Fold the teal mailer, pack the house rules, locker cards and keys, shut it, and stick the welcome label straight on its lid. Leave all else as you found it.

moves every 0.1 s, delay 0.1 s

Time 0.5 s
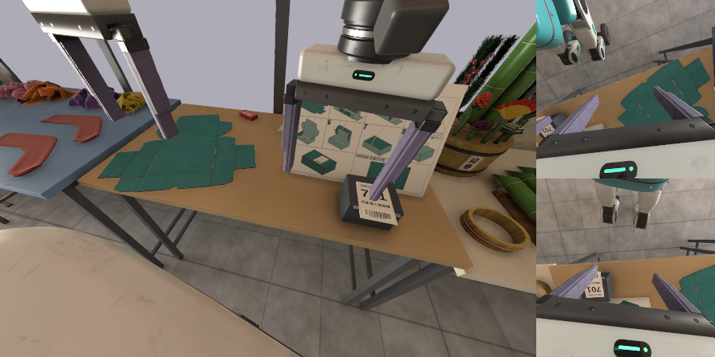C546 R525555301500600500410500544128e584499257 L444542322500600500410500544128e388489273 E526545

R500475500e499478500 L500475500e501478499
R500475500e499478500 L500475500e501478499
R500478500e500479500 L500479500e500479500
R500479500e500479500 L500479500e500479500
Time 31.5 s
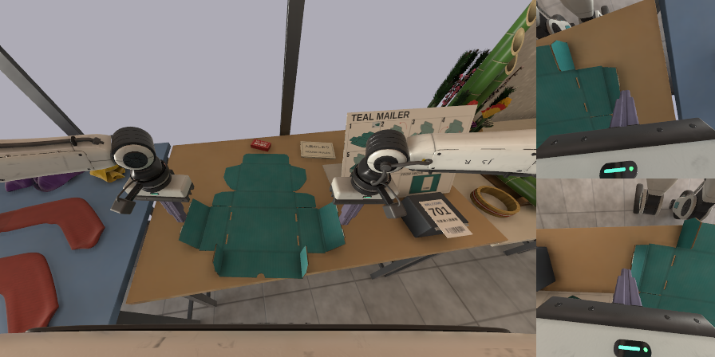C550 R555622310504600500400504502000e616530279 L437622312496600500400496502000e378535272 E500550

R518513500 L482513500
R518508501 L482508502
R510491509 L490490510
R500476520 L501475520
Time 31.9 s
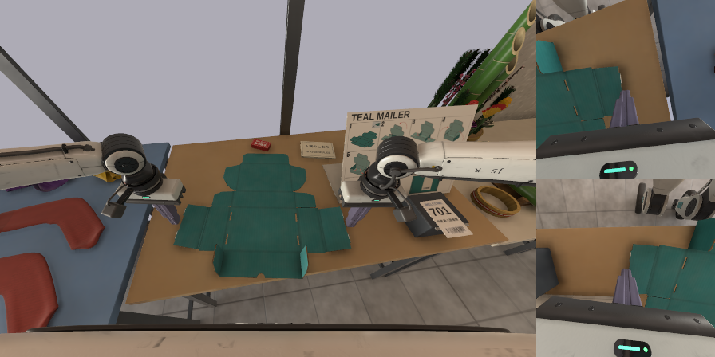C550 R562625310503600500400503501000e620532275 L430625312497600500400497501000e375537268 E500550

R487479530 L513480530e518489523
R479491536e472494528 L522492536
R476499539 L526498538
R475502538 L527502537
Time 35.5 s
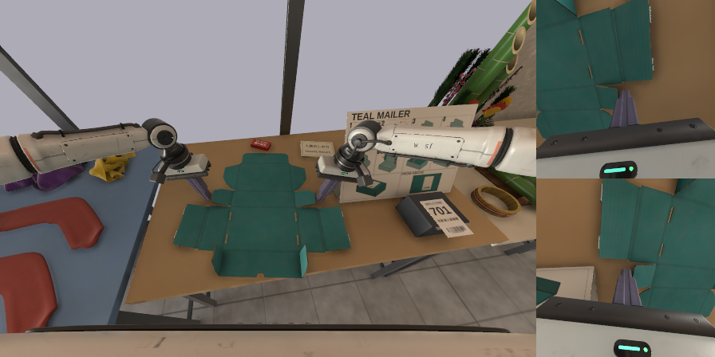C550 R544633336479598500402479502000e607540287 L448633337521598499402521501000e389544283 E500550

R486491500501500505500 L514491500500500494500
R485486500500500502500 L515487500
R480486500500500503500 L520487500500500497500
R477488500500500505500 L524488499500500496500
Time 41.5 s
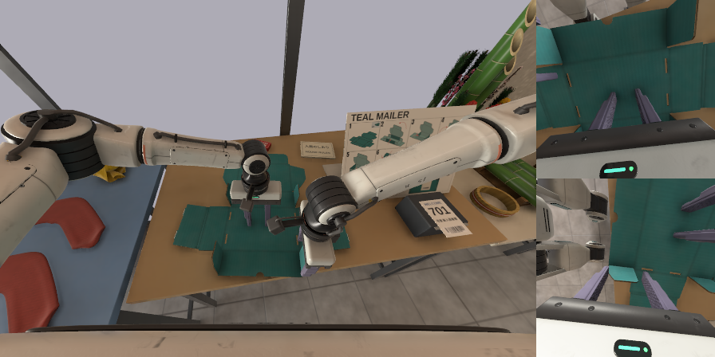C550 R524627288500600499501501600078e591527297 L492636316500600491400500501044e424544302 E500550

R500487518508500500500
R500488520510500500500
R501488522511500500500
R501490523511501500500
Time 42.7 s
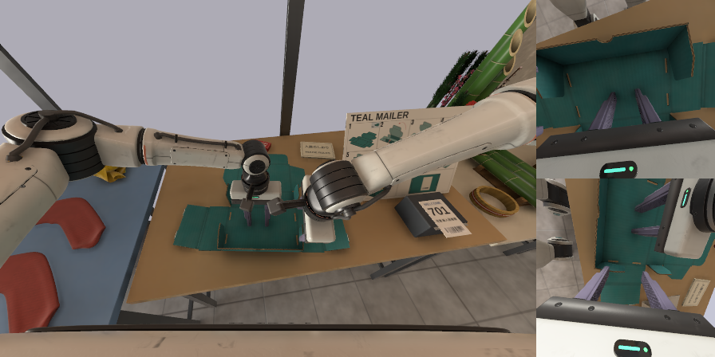C550 R524616307500596527501473596075e591518295 L492636316500600491400500501044e425544302 E500550

R501508511 L500499500
R500507504 L497491501498500499500
L484487505496500499500
L470489510494500498500
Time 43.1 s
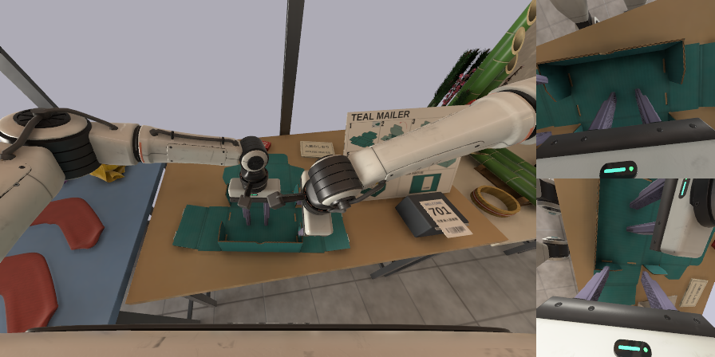C550 R524617310500596528501472596075e591519295 L491633315500599488400501502044e423543301 E500550

L463493513492500497500
L462495513492500498500e476498492
L464495515492500498500e483498494
L467496518491500498500
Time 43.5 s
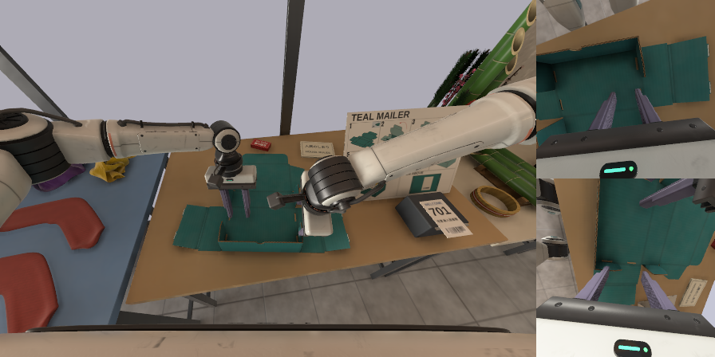C550 R524617310500596528501472596075e591519295 L475630320504597478400504501044e413542297 E500550

L478500525490501498500
L491505531490501498500
L499506528491501498500
L500505521494501499500
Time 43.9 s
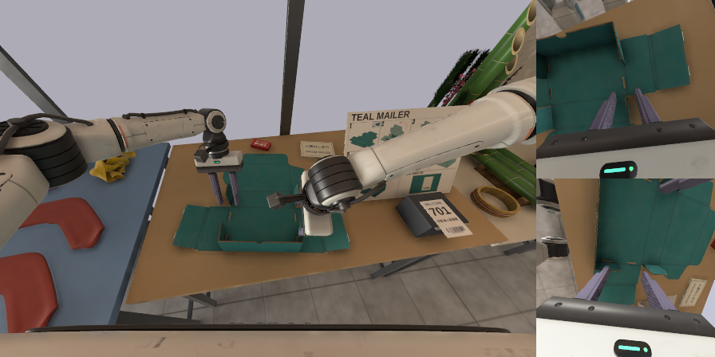C550 R524617310500596528501472596075e591519295 L467630331508593463400509501044e416546298 E500550

L500504518496501499500
L500504518496500499500
L501503514496500500500
L501502507
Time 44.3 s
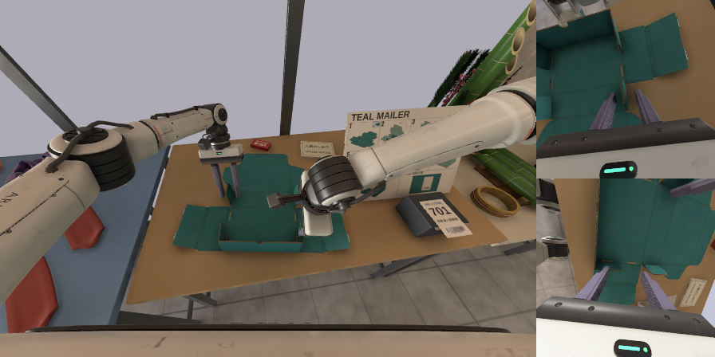C550 R524617310500596528501472596075e591519295 L467631339510589456401511501044e432551301 E500550

hold
L498501502
hold
hold
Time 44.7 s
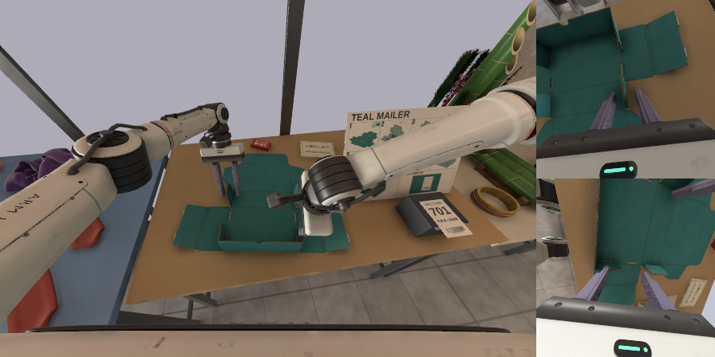C550 R524617310500596528501472596075e591519295 L467631340509589455401510501044e439552301 E500550

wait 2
L500501501
hold
L500501501
hold
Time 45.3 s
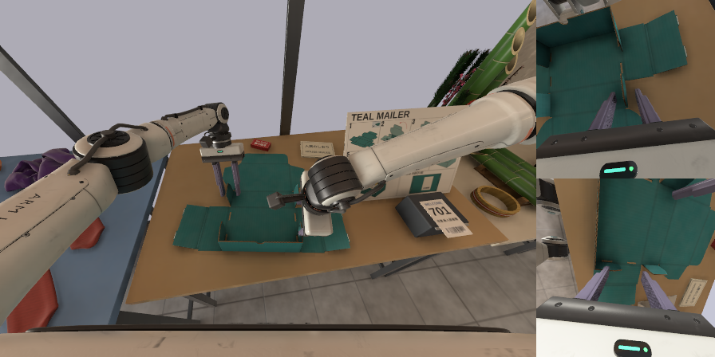C550 R524617310500596528501472596075e591519295 L467631340509589455401510501044e439552301 E500550

hold
L500501500500500500460
L500501500500500500460
L500501501500500500460
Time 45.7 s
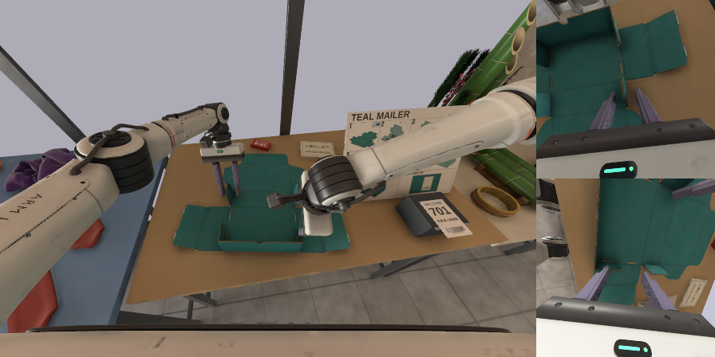C550 R524617310500596528501472596075e591519295 L467631340509589455401510501044e440552301 E500550

L500500501500500500460
L500500500500500500481
hold
hold
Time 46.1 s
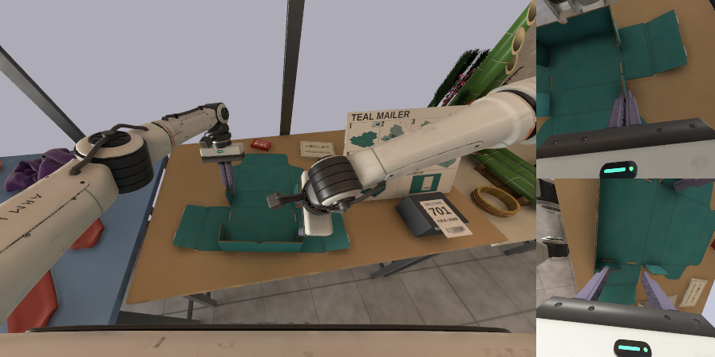C550 R524617310500596528501472596075e591519295 L467632340509589455401510501003e439552301 E500550

hold
hold
L500500501502500500500
L500499500505500500500
L500497499509500500500
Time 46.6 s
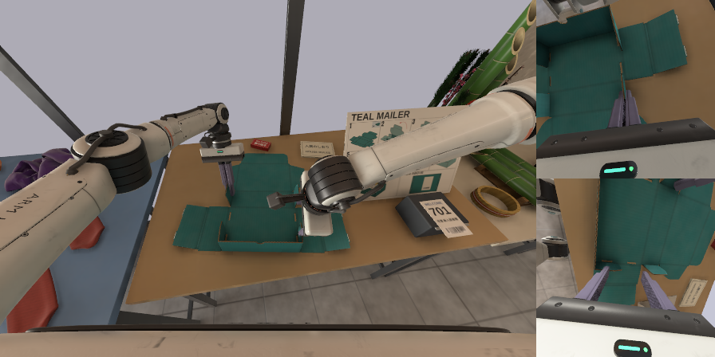C550 R524617310500596528501472596075e591519295 L467631340508590456400510501002e437552301 E500550

L500496498512500500500e455482496
L500496497515500501500
L500495496517499501500
L500495495518500501500
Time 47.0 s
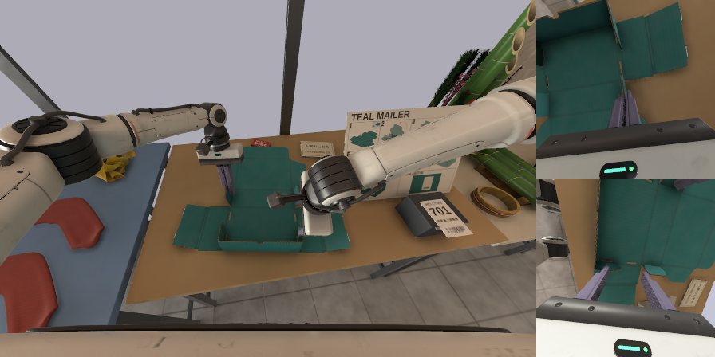C550 R524617310500596528501472596075e591518295 L467630339507596473400508503002e419545299 E500550

L500495495519500501500
L500495494520500501500
L500496494521500500500
L500497493521500500500e480488489
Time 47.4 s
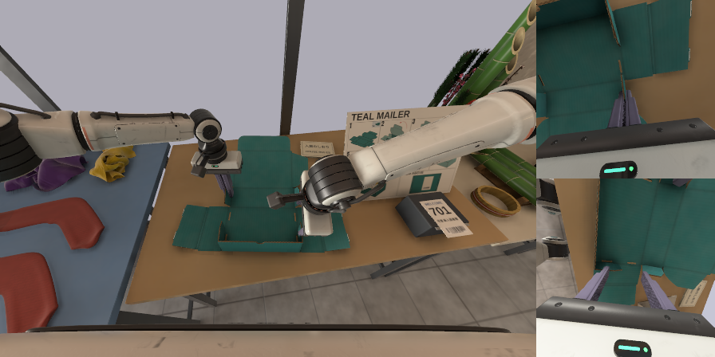C550 R524617310500596528501472596075e591518295 L467627337505600502400505503002e405538294 E500550

L500497492522499501500
L501498491522499501500
L501499491522499501500
L501501490522499501500
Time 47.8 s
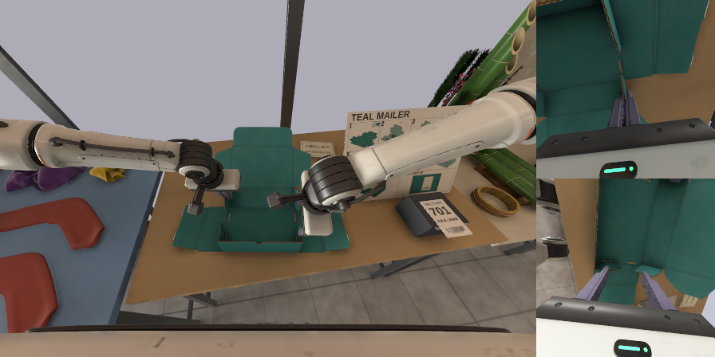C550 R524617310499596528501472596075e591519295 L467625334503593536400502503002e398535290 E500550

L501502490523499501500
L501503490522499501500
L501504491521499501500e513530504
R500508500497501499500 L501505492519499500500e515528504
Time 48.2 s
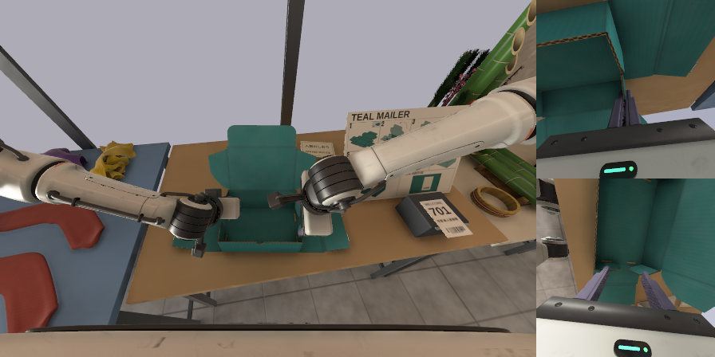C550 R524617310500596528501472596075e591519295 L467625330501574568400500501002e398544290 E500550

R500510501492501499500 L501505493517499500500e513532500
R499513501488500500500 L502505494514499500500e507536494
R498515500486500501500 L501505495512499500500e503535490
R496517500487501501500 L502505497507500500500e500525490
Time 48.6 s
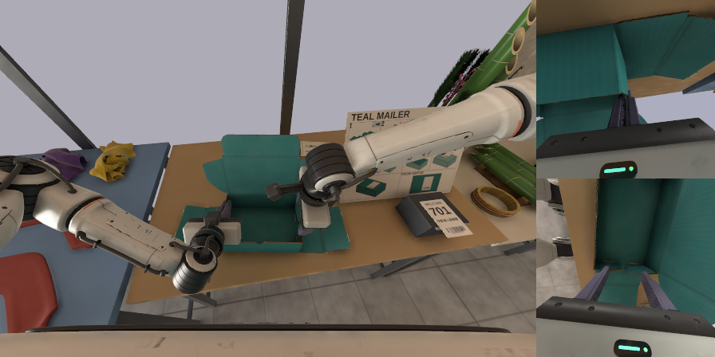C550 R524618311501599517500483599075e591519295 L467625327499551586400500499002e403558290 E500550

R493519500490501501500 L501504499503500500500e498514493
R492518500495501501500 Le498506496
L502504500499501500500
hold
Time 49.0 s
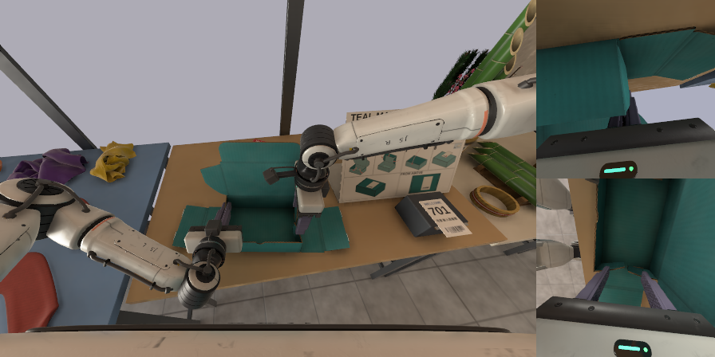C550 R522620312500600501501499600074e589523297 L467625326498543590400501498002e403566287 E500550

R500517500498500501500
hold
R501517500
R501517500498500500500
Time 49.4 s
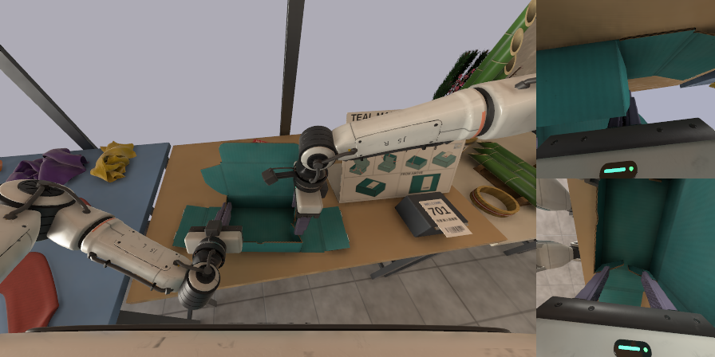C550 R521620311500600502501498600075e589523297 L467625326498543590400501498002e403566287 E500550

L501504500498501500540
L501504500498501500540
L501504501497500500540
L500503502498500501540
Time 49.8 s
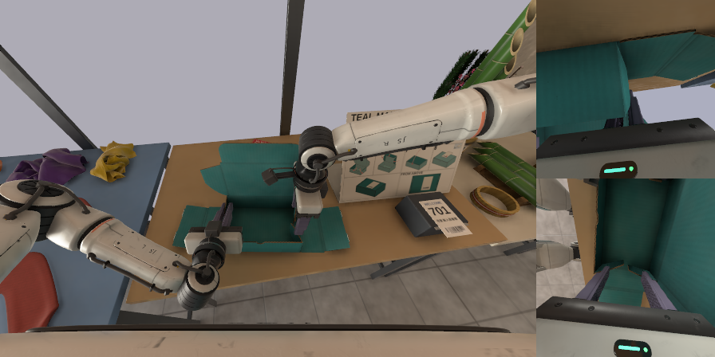C550 R521620311500600501501499600074e589523297 L467626326499543590400501499020e403566287 E500550

L500501502499500501526
hold
hold
hold
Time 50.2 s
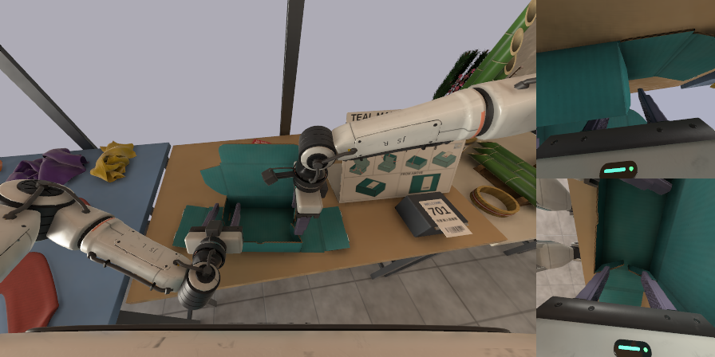C550 R521620311500600501501499600074e589523297 L467626326499544590400500498057e403566287 E500550

L498495502495500499500
L495477499484501498500
L490463495475502497500e462445493
L484464491471503497500e457443481
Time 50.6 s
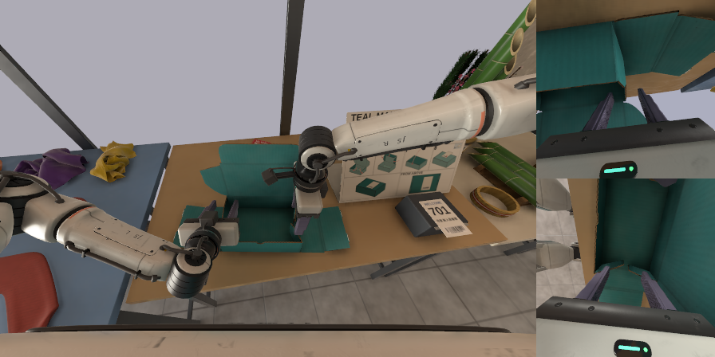C550 R521620311500600501501499600074e589523297 L466619325500558582400502499057e398560287 E500550

L474473490471502498500e453457466
L458487489471502499500
L446499488472502500500
L441503488472501500500
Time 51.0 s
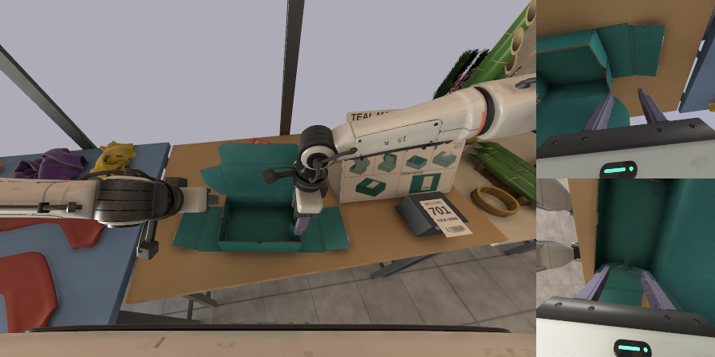C550 R521620311500600501501499600074e589523297 L451609320504586551400505501057e378540273 E500550

L441504487472501500500
L441505487471501500500
L448512488474502500500
L465530491482502500500
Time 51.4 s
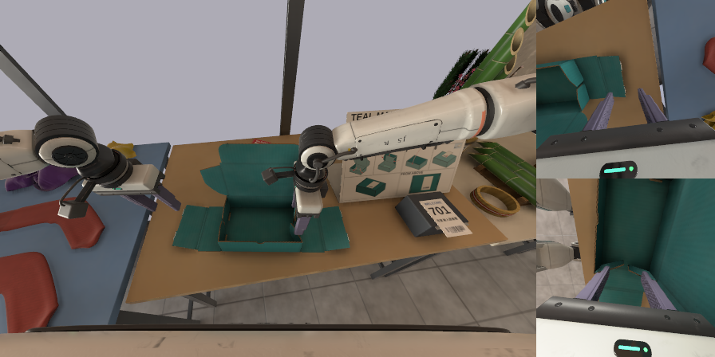C550 R521620311500600501501499600074e589523297 L426610314506599513400506500057e368535255 E500550

L482548495490501501500e503508508
L494558499e506510513
L500553501
L505531500
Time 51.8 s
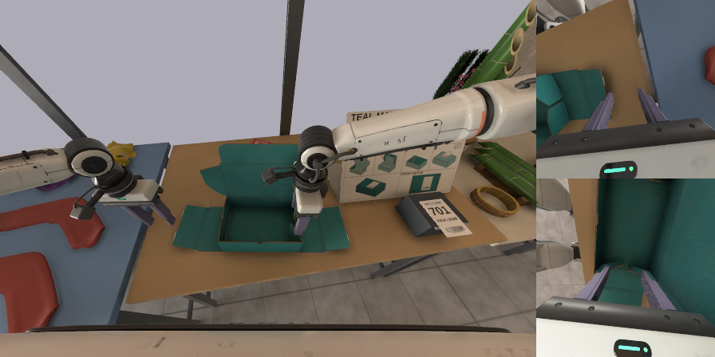C550 R521620311500600501501499600074e589523297 L419630312506600499400506501057e369539257 E500550

L509508501500500499500
L511494501500500494500
L512489502500500490500
L514488502500500487500
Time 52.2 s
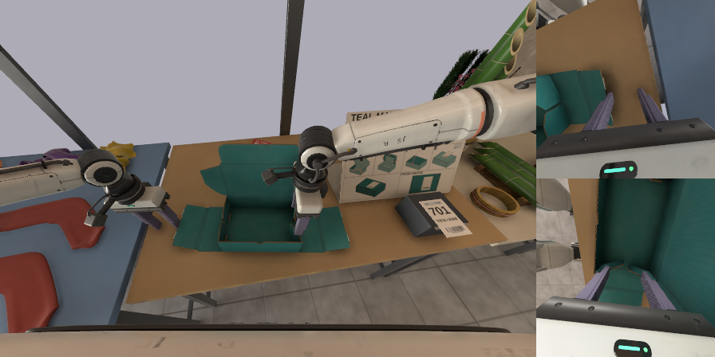C550 R521620311500600501501499600074e589523297 L422633312512599500401512501057e370541258 E500550

L516490501500500487500
L518494501500500487500
L521497501499500487500
L523500501499500487500
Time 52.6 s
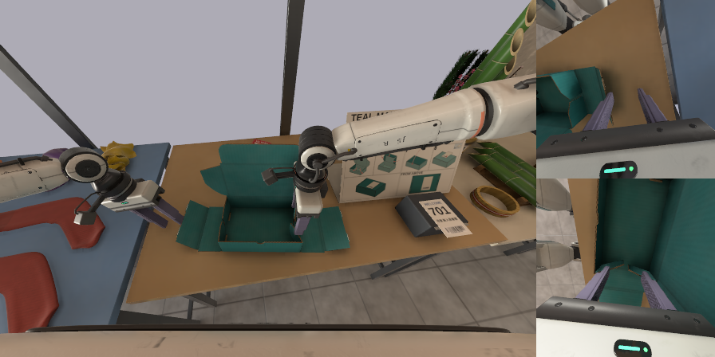C550 R521620311500600501501499600074e589523297 L429629312531595500405531501056e368541254 E500550

L525502500498499486500
L527505498496494481500
L530505497494491477500
L528503499495493478500
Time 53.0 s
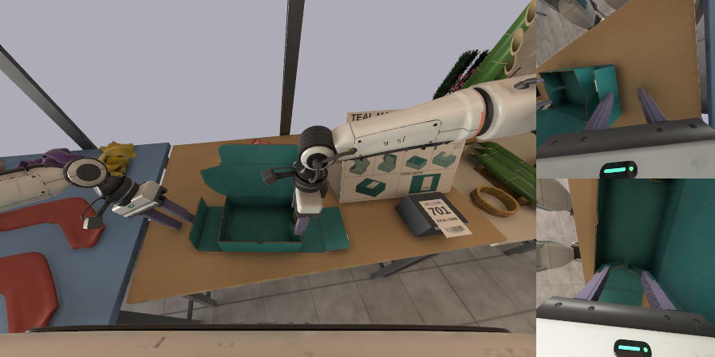C550 R521620311500600501501499600074e589523297 L440629311553585500416553494057e368543253 E500550

L527501500497497483500
L527501501499499490500
L525499501499500495500e504501510
L518494501e503498508
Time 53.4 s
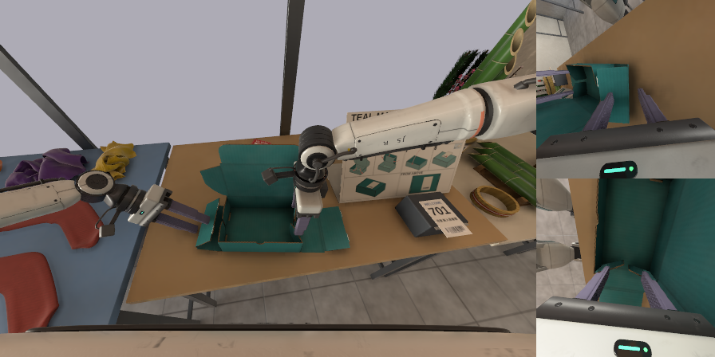C550 R521620311500600501501499600074e589523297 L451629310570571500429570488057e368548253 E500550

L511490501500501500500
L509487501501501500500
L511485502501502500500
L516485503502504501500
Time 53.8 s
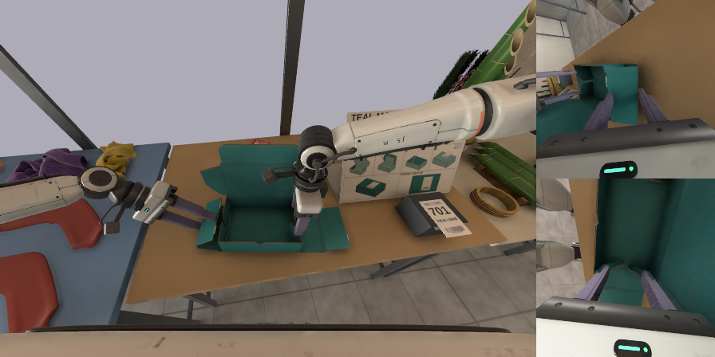C550 R521620311500600500501500600075e589523297 L456624310571571500430570490058e369546255 E500550

L520487504505505502500
L521490504508505503500
L521493505512505505500
L522498507517507508500
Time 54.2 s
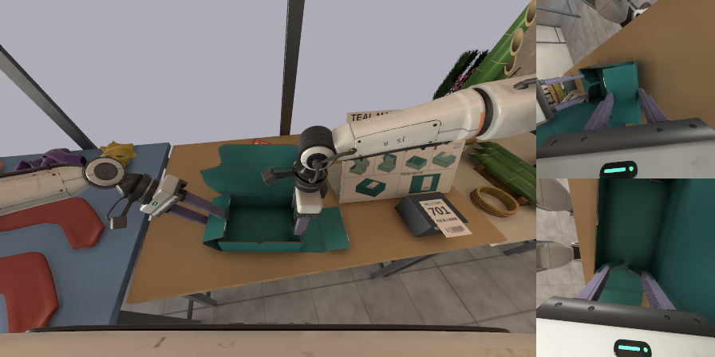C550 R521620311500600501501499600074e589523297 L464619311568574502426568501058e370545258 E500550

L520500507518507508500
L512500505511504504500
hold
hold
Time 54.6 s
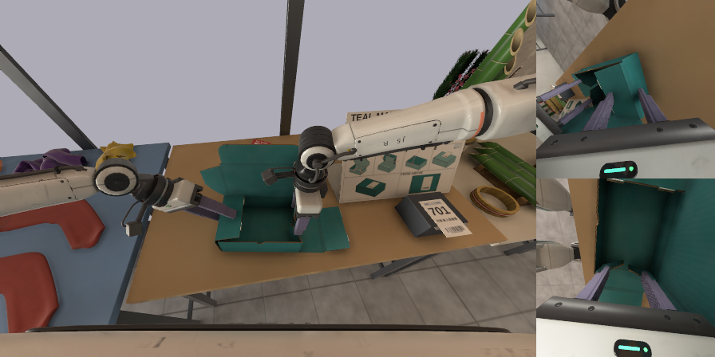C550 R521620311500600501501499600074e589523297 L470618312561578512421559520058e372544262 E500550

hold
hold
hold
L501502503
L501503503
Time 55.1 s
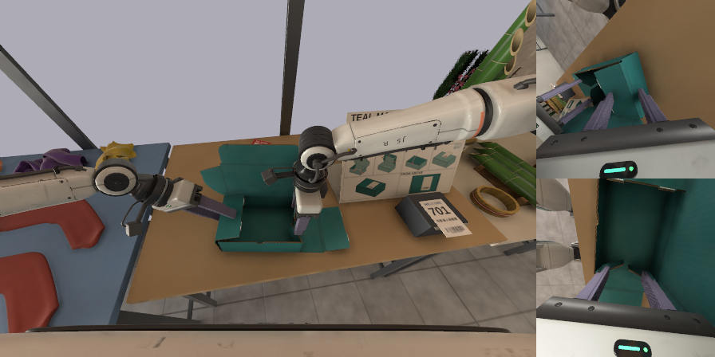C550 R521620311500600501501499600074e589523297 L470618313562578512422559520057e371544261 E500550

hold
L500502502
hold
R502516500499500500510 L500502502500500501513
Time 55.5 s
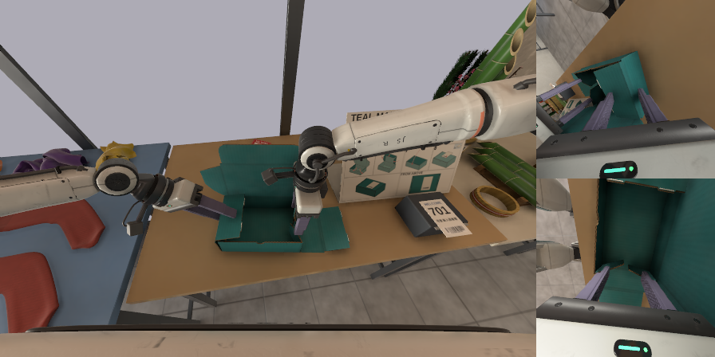C550 R521620311500600501501499600074e589523297 L470618313562578512422559520057e372544262 E500550

L502503503505503506500e505494509
L505505504512508513500
L505506505516510517500
R503517500 L502507506517511519500
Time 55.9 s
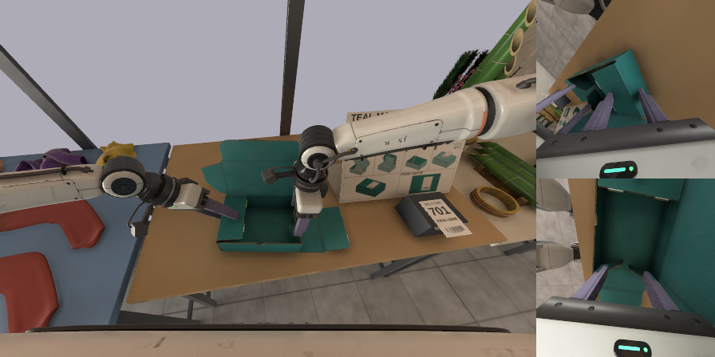C550 R521620311499600502501498600081e589523297 L471619314552583517417545532069e373542265 E500550

R503515500 L499508505516510520500
R503514500 L498507505515509522500
R503513500 L497505504515509522500
L497503504514511522500
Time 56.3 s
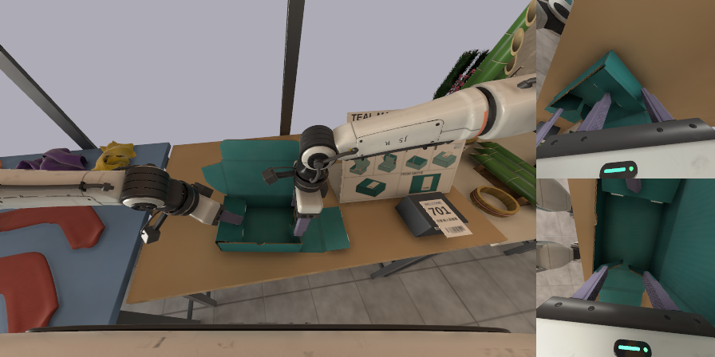C550 R521620311499600502501498600082e589523297 L471621315529590532415509551071e380541275 E500550

L497502503513512521500e528496527
L496501503512512521500
L495501503511513522500
L495501502511514522500
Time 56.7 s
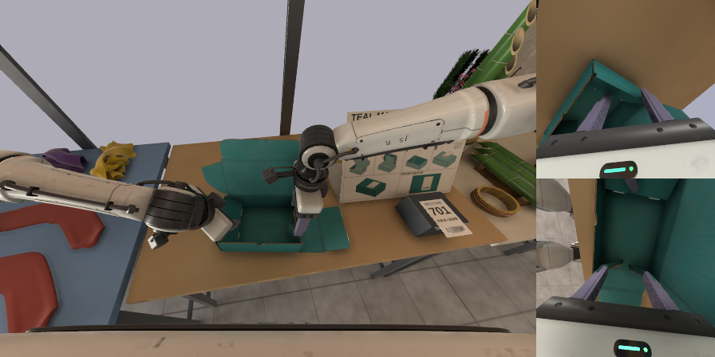C550 R521619311499600502501498600082e589523297 L469621316507588547428472563071e391539286 E500550

L494502502509515521500
L494502502505518520500e524490514
L497504502502517517500
L497507502500514513500
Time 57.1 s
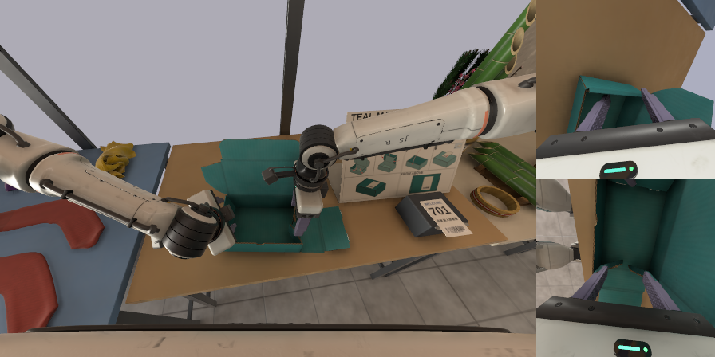C550 R521619311499600502501498600082e589523297 L469621316495582557457447573071e403537294 E500550

L497510501499511510500
L497512502498509508500
L497513501498509508500
L498514501498510509500
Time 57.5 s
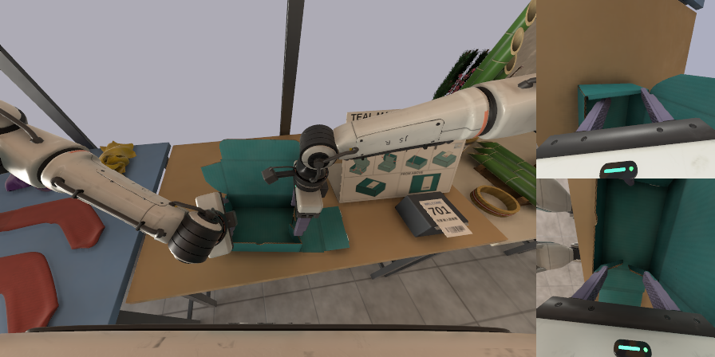C550 R521619311498600502501498600082e589523297 L469622316495581559477442578070e408535296 E500550

L500516501497510508500
L502517501496509507500
L501517501496506505500
L501519501495504503500
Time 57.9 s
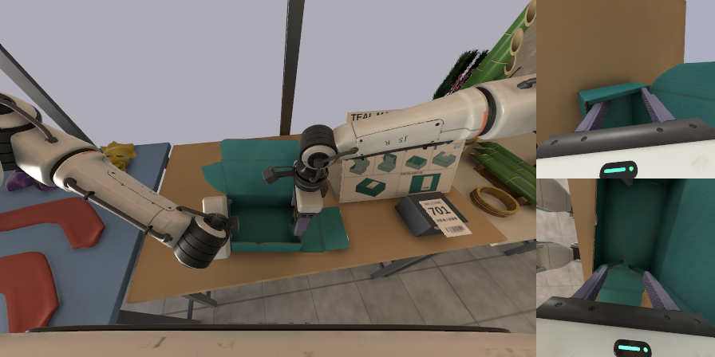C550 R521620312499600502501498600082e589523298 L470624316494579561492439579073e412535298 E500550

hold
L500518500
hold
hold
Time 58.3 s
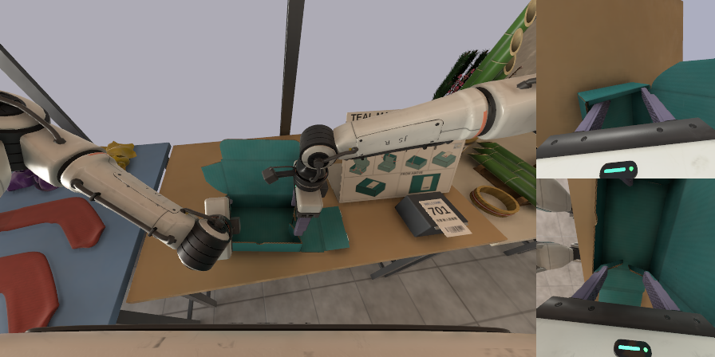C550 R521619312499600502501498600082e589523298 L470624317492579561493438578073e413535299 E500550

R507493494498498499475 L499517500
R512474488498494499500 L499516500
R518468489500485501500 L498515499493502500506
R525476491501476502500e532487479 L499515498
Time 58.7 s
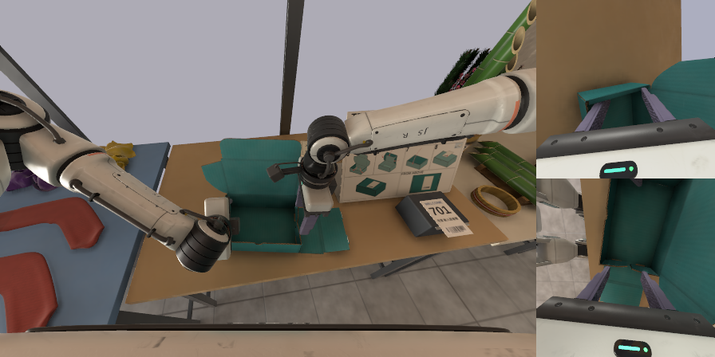C550 R524612308499600501494499600061e592520295 L470624316493578562495438578074e413535298 E500550

R530484494500472503500
R532487495500472503500
R533490496500472502500
R533494498501472501500
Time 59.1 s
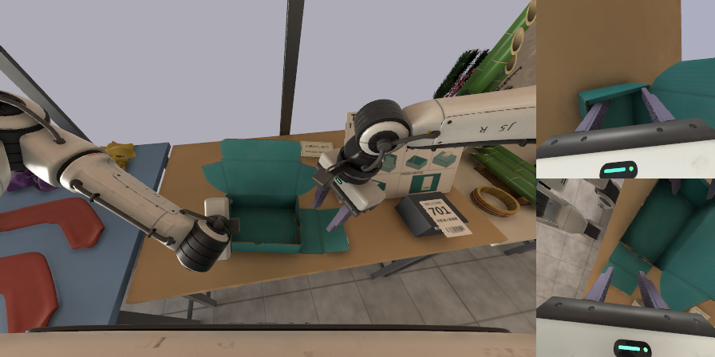C550 R537605305494600501455496589057e608518284 L470624317493578562495438578073e413535298 E500550

R532500502501471500500
R532504505501471499500
R531507507501471499500e515507482
R531509508501471499500e514506482
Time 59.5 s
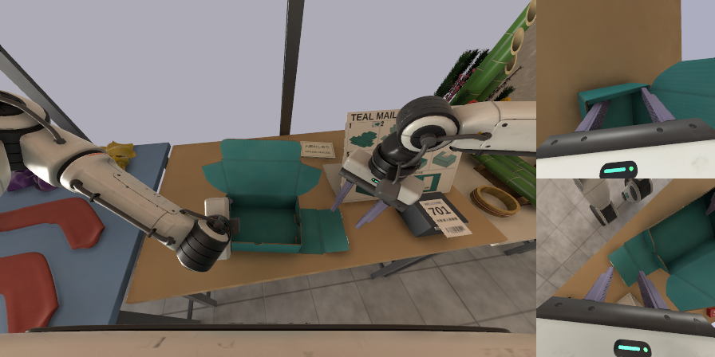C550 R551605305493600500422494562057e621521273 L470624317493578562495438578073e413535298 E500550

R531509509502471499500e512507483
R531509508502472498500
R528511508502472499500
R524516507501473499500
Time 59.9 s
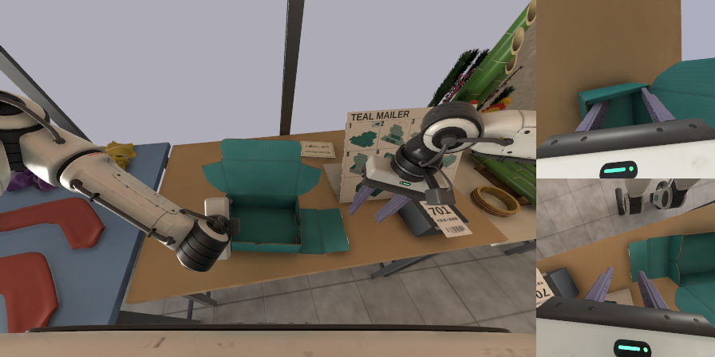C550 R565608308494600500403494524057e627524265 L470624317493578562495438578073e413535298 E500550

R517531505501482499500
R510546504501491499500
R504555503e495514512
R499554502e492514516
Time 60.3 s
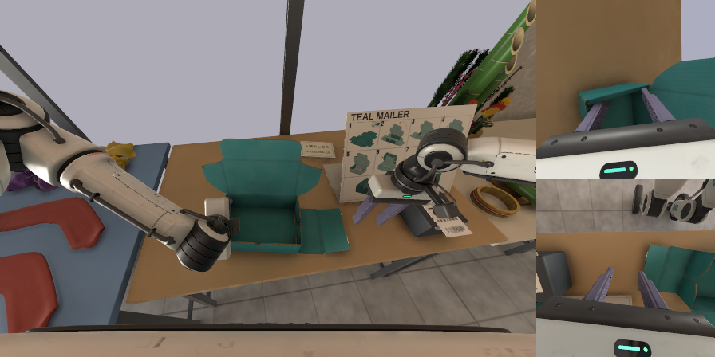C550 R572623310495600500400495501057e629530263 L470624317493578562495438578073e413535298 E500550

R495534501e493511512
R492511501500500501500e496503506 Le496500499
R490493502500500506500
R489487502500501510500
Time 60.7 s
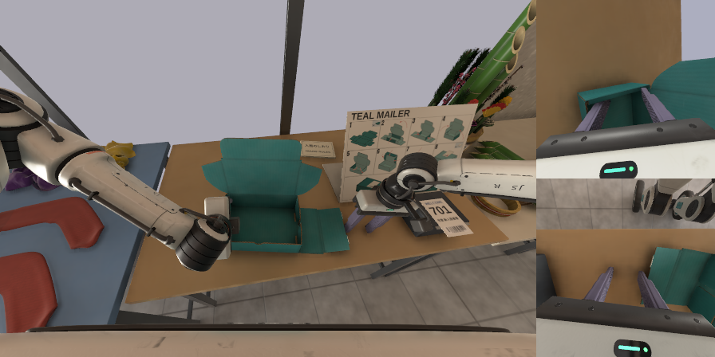C550 R569634310493600500400493500057e626534268 L470624317493578562495438578073e413535298 E500550

R488488501500501512500
R485490502500500513500
R481493502500500513500
R478496502500500513500
